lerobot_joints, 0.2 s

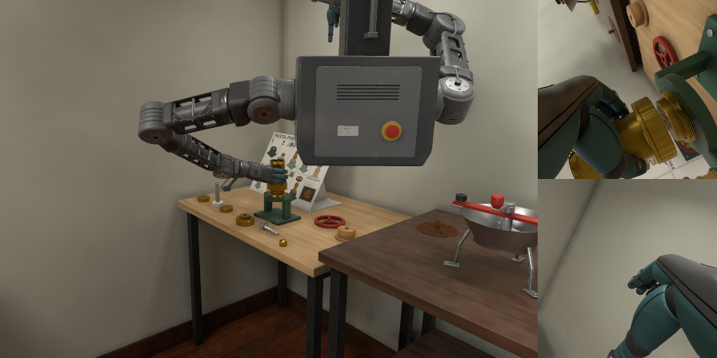R joints 125 16 -75 94 57 -102 80, 517 14 694, 52 1 -85, 84 -19 51, 96, tips 15 -12 123, 21 106 124, 4 106 125, -13 107 122. L joints 37 78 -74 110 -3 38 -27, 453 213 162, 80 -55 -23, 57 82 3, 50, tips 16 -16 124, 22 -81 125, 5 -80 126, -12 -80 122. Torso joints 407. Base. Camera -1128 221 564, 97 1 -25, 1 -100 0
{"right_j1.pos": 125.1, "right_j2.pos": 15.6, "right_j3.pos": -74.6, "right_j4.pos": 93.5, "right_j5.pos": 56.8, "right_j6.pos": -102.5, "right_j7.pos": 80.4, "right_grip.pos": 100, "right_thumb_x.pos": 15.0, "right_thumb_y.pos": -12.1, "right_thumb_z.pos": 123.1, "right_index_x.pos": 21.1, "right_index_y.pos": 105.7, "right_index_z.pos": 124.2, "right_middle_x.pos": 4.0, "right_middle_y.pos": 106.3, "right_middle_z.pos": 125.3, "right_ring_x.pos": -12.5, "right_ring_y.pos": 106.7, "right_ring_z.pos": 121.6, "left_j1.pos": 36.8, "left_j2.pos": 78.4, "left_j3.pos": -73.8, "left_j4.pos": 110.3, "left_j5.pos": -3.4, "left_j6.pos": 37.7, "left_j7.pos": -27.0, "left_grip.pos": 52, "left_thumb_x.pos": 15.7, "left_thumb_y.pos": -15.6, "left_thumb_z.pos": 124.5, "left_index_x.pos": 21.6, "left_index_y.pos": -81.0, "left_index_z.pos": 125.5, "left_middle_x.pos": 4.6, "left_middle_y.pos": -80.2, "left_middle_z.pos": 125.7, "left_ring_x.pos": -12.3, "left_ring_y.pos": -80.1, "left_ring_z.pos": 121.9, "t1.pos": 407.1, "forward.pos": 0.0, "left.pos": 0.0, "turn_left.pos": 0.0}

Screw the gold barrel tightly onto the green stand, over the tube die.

{"right_j1.pos": 125.1, "right_j2.pos": 15.6, "right_j3.pos": -74.6, "right_j4.pos": 93.5, "right_j5.pos": 56.8, "right_j6.pos": -102.4, "right_j7.pos": 80.4, "right_grip.pos": 100, "right_thumb_x.pos": 14.9, "right_thumb_y.pos": -12.0, "right_thumb_z.pos": 123.1, "right_index_x.pos": 21.1, "right_index_y.pos": 105.6, "right_index_z.pos": 124.3, "right_middle_x.pos": 3.9, "right_middle_y.pos": 106.3, "right_middle_z.pos": 125.3, "right_ring_x.pos": -12.6, "right_ring_y.pos": 106.7, "right_ring_z.pos": 121.6, "left_j1.pos": 35.7, "left_j2.pos": 77.3, "left_j3.pos": -73.8, "left_j4.pos": 108.7, "left_j5.pos": -2.6, "left_j6.pos": 38.5, "left_j7.pos": -28.6, "left_grip.pos": 37, "left_thumb_x.pos": 15.1, "left_thumb_y.pos": -58.7, "left_thumb_z.pos": 109.5, "left_index_x.pos": 20.0, "left_index_y.pos": -55.5, "left_index_z.pos": 119.8, "left_middle_x.pos": 4.0, "left_middle_y.pos": -65.0, "left_middle_z.pos": 122.2, "left_ring_x.pos": -12.6, "left_ring_y.pos": -73.2, "left_ring_z.pos": 121.1, "t1.pos": 407.3, "forward.pos": 0.1, "left.pos": 0.1, "turn_left.pos": 0.0}
